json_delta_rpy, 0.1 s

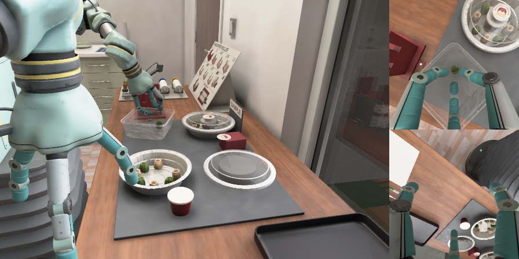R 270 -360 204, 0 0 -100, 0 100 0, 142, tips 0 -82 147, 71 41 147, -71 41 147. L 462 270 95, 43 15 -89, 70 -68 23, 27, tips 0 22 147, 18 -10 146, -19 -11 146. Base. Camera 331 -656 425, 27 87 -41, 96 -29 2

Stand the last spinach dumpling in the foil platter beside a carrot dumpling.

{"left": {"position": {"x": 1.4, "y": 1.2, "z": -12.0}, "grip": 0.20}}
